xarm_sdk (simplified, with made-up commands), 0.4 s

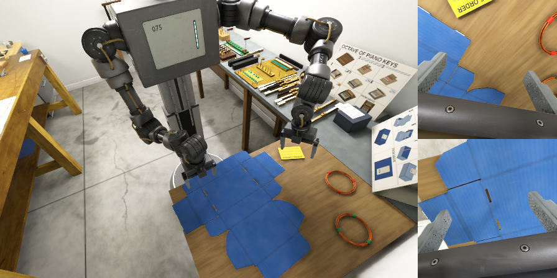R 444 -108 916, 0 0 -100, 0 100 0, 110. L 553 295 968, 14 3 -99, 87 47 13, 110. Base. Camera 887 -210 1632, -64 24 -73, 44 89 -10
right.set_servo_cartesian([444.4, -107.6, 915.6, -180.0, 0.0, -180.0])
right.set_gripper_position(850)
left.set_servo_cartesian([552.8, 295.3, 967.8, 172.3, 2.2, 117.7])
left.set_gripper_position(850)
base.move(0.0, 0.0, 0.0)

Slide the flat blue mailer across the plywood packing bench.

right.set_servo_cartesian([444.5, -107.6, 915.8, -180.0, 0.0, -180.0])
left.set_servo_cartesian([559.3, 271.3, 963.8, 167.7, -4.2, 80.0])
base.move(0.2, 0.0, 0.0)
